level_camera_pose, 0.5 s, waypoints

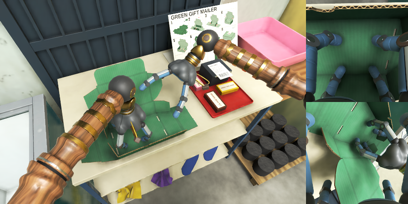R 39 590 491, -60 68 -43, -70 -70 -14, 195, tips 0 -115 176, 115 0 176, 0 115 176, -115 0 176. L -94 689 375, 0 100 0, -39 1 -92, 90, tips 0 55 178, 55 0 179, 0 -55 179, -55 0 179. Base. Camera 1530, 0 78 62, 100 0 0
R510648373440568457430430486195t500500500i500500500m500500500r500500500 L477672344500600500461501408090t500500500i500500500m500500500r500500500 B500500500

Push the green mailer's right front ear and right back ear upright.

R509650366434570471436428472195 L477675343501600500460501408091t500500501i505503502m501499500r502498500 B500500501
